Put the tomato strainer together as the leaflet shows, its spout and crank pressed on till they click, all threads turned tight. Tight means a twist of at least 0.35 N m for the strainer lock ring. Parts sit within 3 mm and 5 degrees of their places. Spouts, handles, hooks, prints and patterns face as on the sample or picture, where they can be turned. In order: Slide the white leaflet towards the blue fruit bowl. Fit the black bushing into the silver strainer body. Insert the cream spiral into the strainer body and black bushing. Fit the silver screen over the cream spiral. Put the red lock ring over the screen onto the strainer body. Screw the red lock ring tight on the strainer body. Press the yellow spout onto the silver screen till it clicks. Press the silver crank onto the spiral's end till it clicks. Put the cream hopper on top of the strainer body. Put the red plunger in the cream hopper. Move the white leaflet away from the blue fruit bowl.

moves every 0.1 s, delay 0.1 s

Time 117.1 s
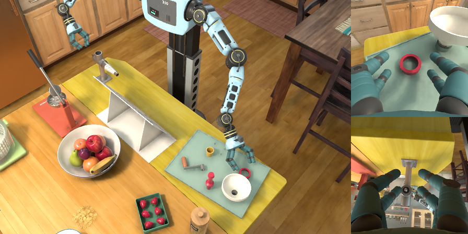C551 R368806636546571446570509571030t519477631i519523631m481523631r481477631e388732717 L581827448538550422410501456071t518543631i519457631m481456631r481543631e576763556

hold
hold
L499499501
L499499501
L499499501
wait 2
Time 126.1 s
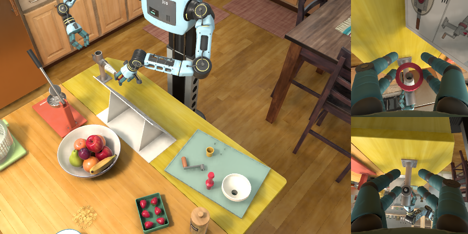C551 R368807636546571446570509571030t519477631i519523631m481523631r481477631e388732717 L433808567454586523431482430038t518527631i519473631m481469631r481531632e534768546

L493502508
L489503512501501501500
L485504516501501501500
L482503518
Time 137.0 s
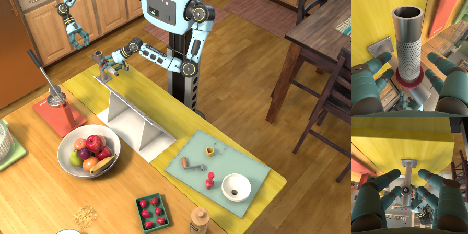C551 R368807636546571446570509571030t519477631i519523631m481523631r481477631e388732717 L409808590427568497445438444062t518539631i519461631m481461631r481539631e522793574

L500498500529501472500
L501498500529500472500
L501498500529500473500
L501498500529500473500
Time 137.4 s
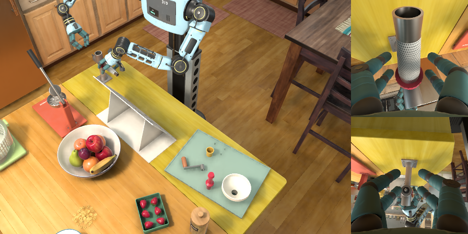C551 R367807636546571446570509571030t519477631i519523631m481523631r481477631e388732717 L409808590454585525431483430062t518539631i519461631m481461631r481539631e509787572

L501498500528500473500
L501499501526500475500
L501499501523500478500e467467502
L502500501517500484500
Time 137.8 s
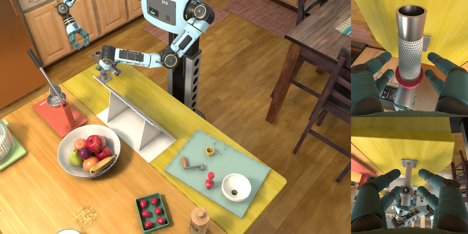C551 R367807636546571446570509571030t519477631i519523631m481523631r481477631e388732717 L409808591482583554432529432062t518539631i519461631m481461631r481539631e495777573

L502499499511499489500e483476498
L502500499506499494500
L502499500
hold
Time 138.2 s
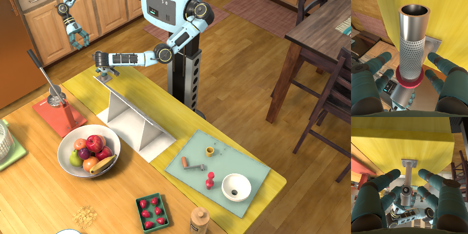C551 R368807636546571446570509571030t519477631i519523631m481523631r481477631e388732717 L409808591493576565438547438062t518539631i519461631m481461631r481539631e489769573

hold
L502500500
Lt500495500i500505500m500505500r500495500
Lt500497500i500504500m500504500r500496500
Lt500486498i500521496m500521496r500479496
Lt500495500i500505500m500505500r500495500
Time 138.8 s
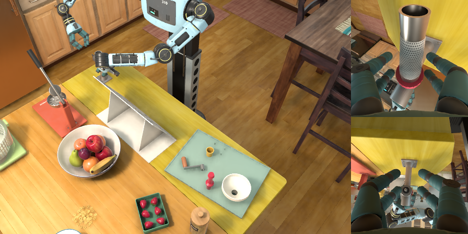C551 R368807636546571446570509571030t519477631i519523631m481523631r481477631e388732717 L409808591493576565438547437057t518536631i519463631m481464631r481536631e488769573

L502499500499500501500t500495500i500505500m500499500r500501500
Lt500493499i500511498m500515497r500485497
Lt500479494i500531488m500536488r500464488
Lt500470487i500544475m500550474r500450475
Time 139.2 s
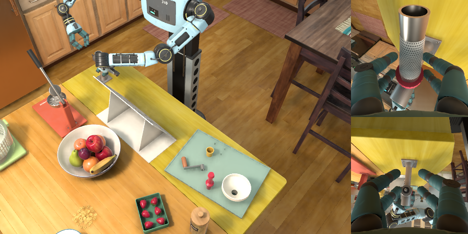C551 R368807636546571446570509571030t519477631i519523631m481523631r481477631e388732717 L409808591493577564438546437038t518528630i519474630m481467631r481533631e489769573

L502499501499500501500t500507502i500489503m500504500r500495500
L501499500t500515505i500481505
L501498499498501501500t500518505i500476505m500504500r500494500
L501499500496500503500t500509502i500487502m500506500r500491500
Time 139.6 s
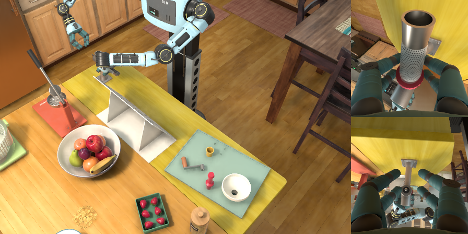C551 R368807636546571446570509571030t519477631i519523631m481523631r481477631e388732717 L410808591492577563437545437026t519523630i519481629m481468631r481534631e489770573

L502499501493500506500t500501500i500498500m500508500r500491500
L502499501488500512500t500497500i500503500m500509500r500490500
L502499501483500517500t500497499m500510499r500489499
L502500501478500521500m500511499
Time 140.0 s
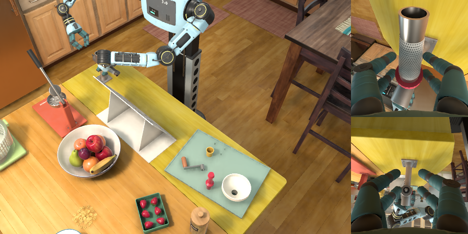C551 R368807636546571446570509571030t519477631i519523631m481523631r481477631e388732717 L409808591487581557435536434044t519530632i519470631m481467632r481532632e492773572

L503500502476500523500m500513498r500488498
L502500502474500525500m500514498
L502500502474501526500m500515497r500487497
L502500502474501526500m500515497r500486497
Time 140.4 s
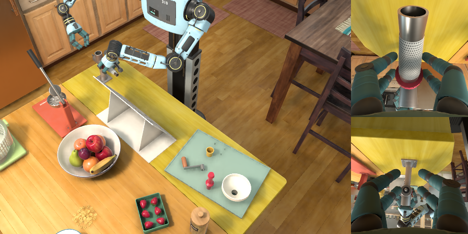C551 R368807636546571446570509571030t519477631i519523631m481523631r481477631e388732717 L409808591463587533430497429040t519528631i519472631m481467632r481532632e503781569

L502500502474500526500m500516497
L502500502473500526500m500516497r500485496
L502500501473500526500m500517496r500484496
L502500501473500526500m500518496r500483496e529516508
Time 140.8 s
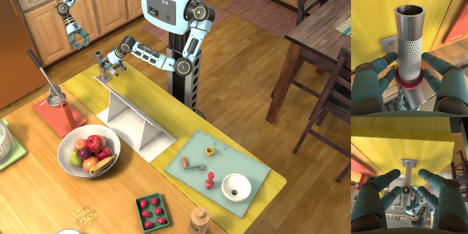C551 R368807636546571446570509571030t519477631i519523631m481523631r481477631e388732717 L409808590436577506438453437040t519528631i519472631m481468632r481532632e515787568

L502500501474500526500r500482496
L502500501474500526500m500519496
L502500501473500526500m500520495r500481495
L502499501472500526500r500480495
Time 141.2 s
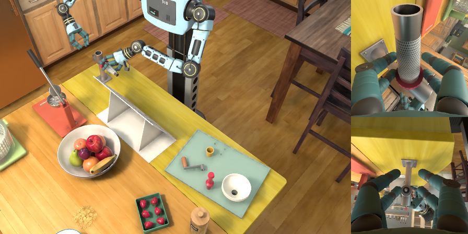C551 R368807636546571446570509571030t519477631i519523631m481523631r481477631e388732717 L408808590415551485459419458040t519528631i519472631m481468632r481532632e525792571

L502499500472500526500m500521495r500480495
L502499500473500526500m500522494r500479494
L502501500473500526500m500524494r500479494
L502502501475500523500m500525494
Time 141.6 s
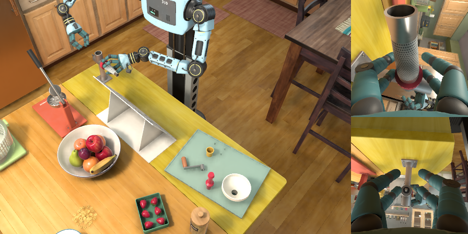C551 R367807636546571446570509571030t519477631i519523631m481523631r481477631e388732717 L408807590405515474488401488040t519528631i519472631m481467632r481531631e533798580

L502502501477500521500m500526493r500479494
L502501501483500516500m500526493
L502500501488501512500m500526492r500476494
Lm500527492r500475494
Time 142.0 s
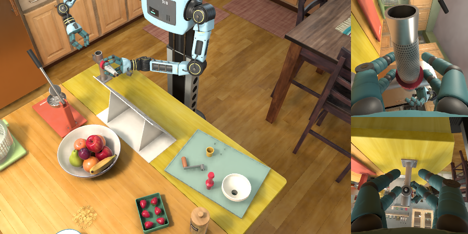C551 R368807636546571446570509571030t519477631i519523631m481523631r481477631e388732717 L408807590405483474514402515040t519528631i519472631m481468631r481532631e532799583

L502499501497500503500r500474494
Lm500527492r500473493
Lm500528492r500472493
hold
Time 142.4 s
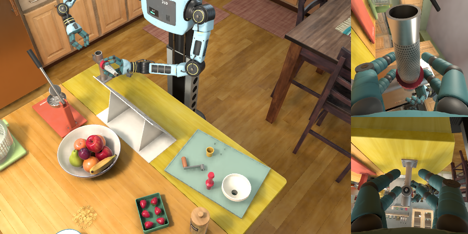C551 R368807636546571446570509571030t519477631i519523631m481523631r481477631e388732717 L408807590406476476520404519040t519528631i519472631m481469631r481532631e530798582

Lt500506500i500494500m500523493r500477494
Lt500511501i500489500m500517496r500483496
Lt500510500m500516496r500484496
Lt500506500m500514496r500485496
Lm500513497r500487497
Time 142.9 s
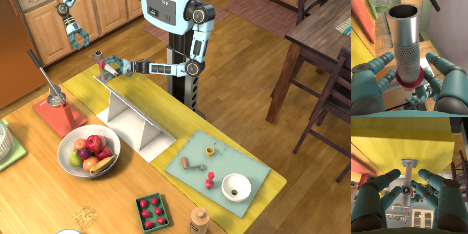C551 R368807636546571446570509571030t519477631i519523631m481523631r481477631e388732717 L408807590406476476520404520057t519537631i519464631m481468631r481533632e530798582

L503499501500500500500m500512497r500488497
L503499501500500499500m500510497r500489497
L503499500501500499500m500509498r500490498
L503499500502500498500m500508498r500492498
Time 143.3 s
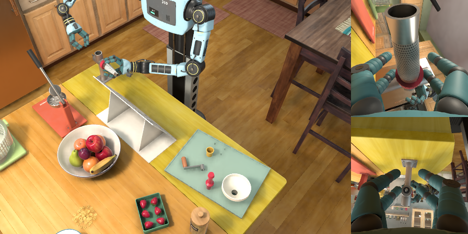C551 R367807636546571446570509571030t519477631i519523631m481523631r481477631e388732717 L408807590406476476519404519062t519539631i519461631m481468631r481533631e530798582

R502499501 L503499500505499495500m500507498r500493498
L503499500510499490500m500506499r500494498
L502499500516499484500m500505499r500495499e514506517
L502498498522499480500m500503499r500496499
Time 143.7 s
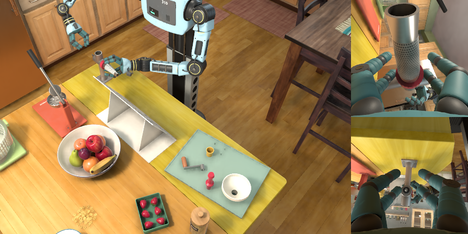C551 R368807636546571446570509571030t519477631i519523631m481523631r481477631e388732717 L408807590404487474511401511062t519539631i519461631m481468630r481533630e533799584

L501497498526500477500m500501500r500497500
L501497499528500475500m500500501r500498500
L501498500529501472500m500500501r500500501
L502500502529502471500m500501500r500505501
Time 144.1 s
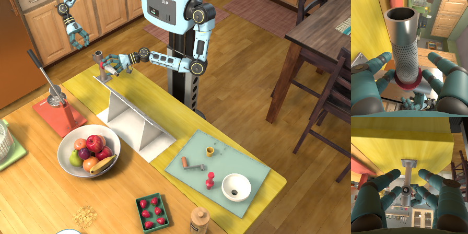C551 R368807637546571446570509571030t519477631i519523631m481523631r481477631e388732717 L408807589405517473487402485062t519539631i519461631m481465631r481532630e535800585

L502500503529502471500m500500499r500507501
L502499504530501472500
L501498502530501471500m500498500
L501499501530501471500m500496500
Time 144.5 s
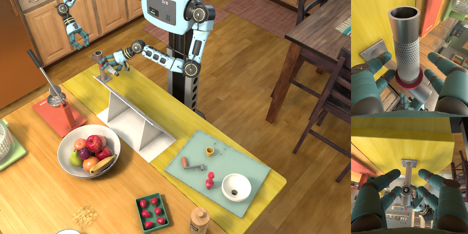C551 R368807636546571446570509571030t519477631i519523631m481523631r481477631e388732717 L408808590420559490452427451062t519540631i519461631m481465630r481538631e525794574

L501499500529501471500e462483494
L501499500529500472500
L501498500529500472500
L501498501530500472500
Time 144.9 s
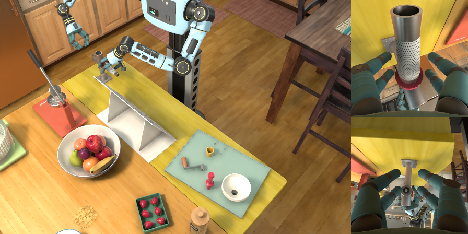C551 R367807636546571446570509571030t519477631i519523631m481523631r481477631e388732717 L409808590446583515433469433062t519540631i519461631m481461631r481539631e512788572

L501498500530500472500
L501499500529500473500
L501499500526500475500
L501499501523500478500
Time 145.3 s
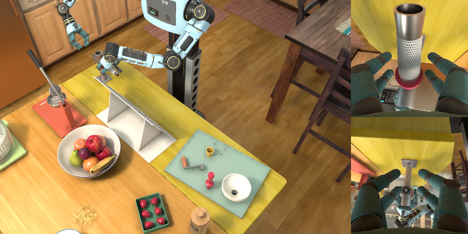C551 R367807636546571446570509571030t519477631i519523631m481523631r481477631e388732717 L409808591475585546431518430062t519540631i519461631m481461631r481539631e499780573

L502499501517500483500
L502499501512500488500e481476501
hold
hold
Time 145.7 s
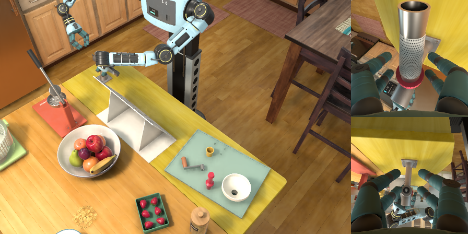C551 R367807636546571446570509571030t519477631i519523631m481523631r481477631e388732717 L409808592493577563437545437062t519540631i519461631m481461631r481539631e489771574

L502500499
hold
hold
Lt500495500i500505500m500505501r500495500
Lt500498500i500502500m500502501r500499500
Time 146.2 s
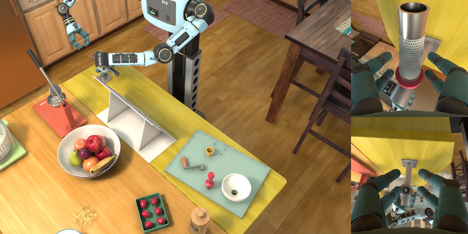C551 R368807636546571446570509571030t519477631i519523631m481523631r481477631e388732717 L409808591493577564437546437062t519539631i519461631m481461631r481539631e488769574

Lt500490499i500516498m500516498r500484498
Lt500495500i500504500m500504500r500495500
L502499500500499501500t500495500i500505500m500501500r500495500
L502499500499499502500t500497500i500505499m500507499r500493499
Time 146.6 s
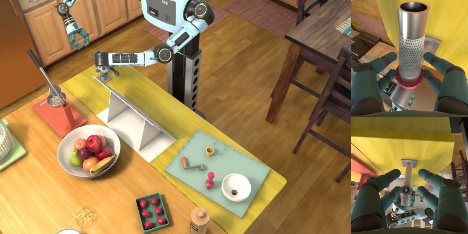C551 R368807636546571446570509571030t519477631i519523631m481523631r481477631e388732717 L409808591493577564437546437045t519532631i519470631m481467631r481533631e488769574

L503499501496499504500t500483496i500527492m500528492r500472492
L503499501492500507500t500471489i500543479m500546479r500455479
L502499501487500513500t500472487i500540476m500549474r500451474
L502499500482500518500t500512504i500482505m500504501r500496500
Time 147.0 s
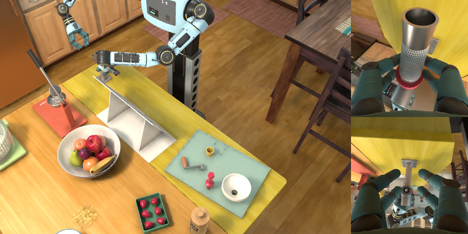C551 R367807636546571446570509571030t519477631i519523631m481523631r481477631e388732717 L409808591488580559436539434010t519515627i519489627m481469631r481531631e491772573

L502498500477500522500t500518506i500477505m500504501r500495500
L502498500474500524500t500520506i500475505m500505501
L502500502474501525500t500508502i500488502m500508500r500493500
L502500502474501525500t500499499i500499500m500509499r500492499
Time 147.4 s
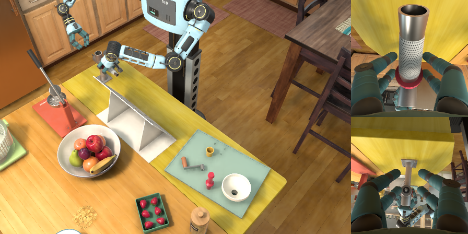C551 R368807636546571446570509571030t519477631i519523631m481523631r481477631e388732717 L409808591465587535430501428048t519532632i519468632m481466632r481532631e501780570

L502500502474500525500t500495499i500505500m500510499
L502500501473500526500i500505499m500511498r500490499
L502500501473500526500
L502501501473500526500m500512498r500489499
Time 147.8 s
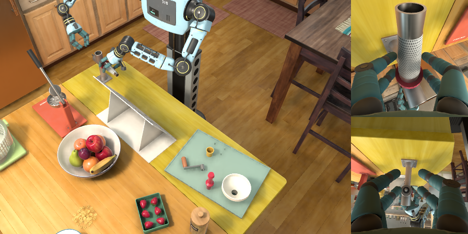C551 R368807636546571446570509571030t519477631i519523631m481523631r481477631e388732717 L408808591442580512435462434042t519529631i519471631m481467632r481532632e513786568

L502501501474500526500m500513498r500488498e529516509
L502501501474500526500m500514497
L502500501473500526500m500515497r500487497
L501500500473500526500m500516497r500486497
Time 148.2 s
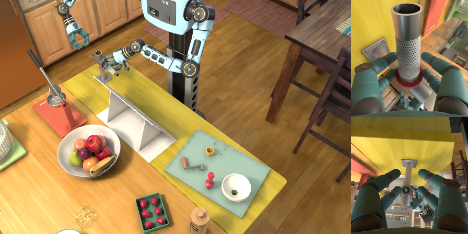C551 R368807636546571446570509571030t519477631i519523631m481523631r481477631e388732717 L408808590417554487457422455039t519528631i519472631m481468632r481532632e523791570

L501500500473500526500r500485497
L502500500473500526500m500518496
L502500500473500526500m500519496r500485497
L502501500473500525500m500520496
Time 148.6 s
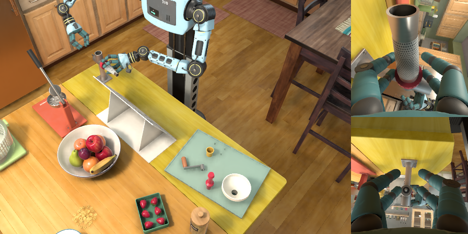C551 R368807636546571446570509571030t519477631i519523631m481523631r481477631e388732717 L408807590405519475485402484039t519528631i519472631m481466632r481531632e532797578

L501502501475500523500m500521495r500485496
L501501501478500520500m500522494r500484496
L501500501483500516500m500522494
L501499500488500511500m500522495r500481496
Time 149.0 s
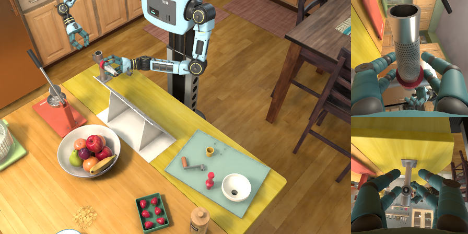C551 R368807636546571446570509571030t519477631i519523631m481523631r481477631e388732717 L408807590404489474509401509039t519528631i519472631m481469631r481533631e534800585

L502498501494500506500m500522495r500480496
L502498501497500503500r500479495
Lm500523494r500478495
Lr500477495
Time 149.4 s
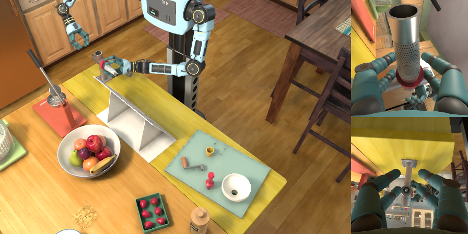C551 R367807636546571446570509571030t519477631i519523631m481523631r481477631e388732717 L408807590406476476519404519039t519528631i519472631m481469631r481532631e531799583

Lm500524494
Lt500507500i500493501m500518496r500483496
Lt500512499i500488500m500513496r500489497
Lm500511497r500490497
Lt500506500m500510497r500492498
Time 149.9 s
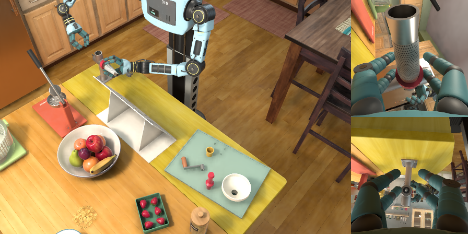C551 R368807636546571446570509571030t519477631i519523631m481523631r481477631e388732717 L408807590406476476520404520050t519534631i519467631m481468631r481532631e531799583

L502499500501500500500i500497500m500509498r500493498
L502499501501500499500m500508498r500495498
Lm500507499r500496499
L502499501501500499500m500506499r500497500
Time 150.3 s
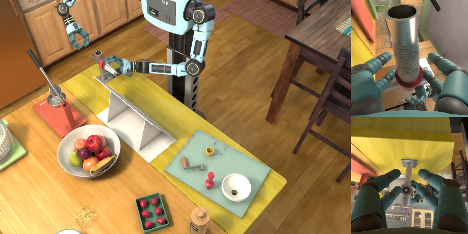C551 R367807636546571446570509571030t519477631i519523631m481523631r481477631e388732717 L408807590406476476519404519063t519540631i519461631m481467631r481532631e531799583

L503499500502500498500m500504499r500498500
L503499500506500495500m500503500r500499500
L502499500511500490500m500502500r500501500
L502499500517500484500m500501500r500502500e514506520
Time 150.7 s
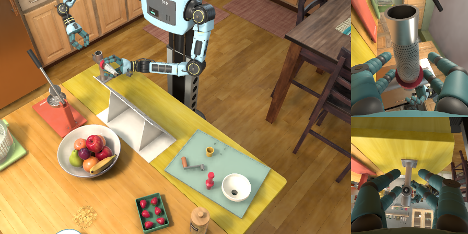C551 R367807636546571446570509571030t519477631i519523631m481523631r481477631e388732717 L408807590405480475516403516063t519540631i519460631m481467631r481533630e532799584

L502497499522500479500m500499500r500502501e510504514
L502496500526500477500m500498500r500502501
L501497501528501474500m500498500r500503501
L501500503529501472500m500499500r500503500
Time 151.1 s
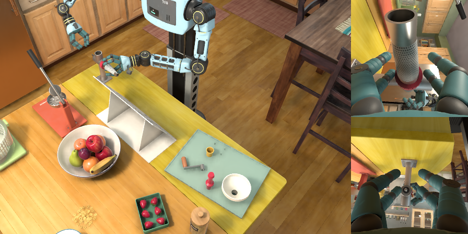C551 R368807636546571446570509571030t519477631i519523631m481523631r481477631e388732717 L408807589404504472497400496063t519540631i519460631m481465631r481535631e536800588

L502501503530502471500r500503500
L502501503530501471500m500500501
L502499502529501471500m500499500
L501499502529501471500m500498500
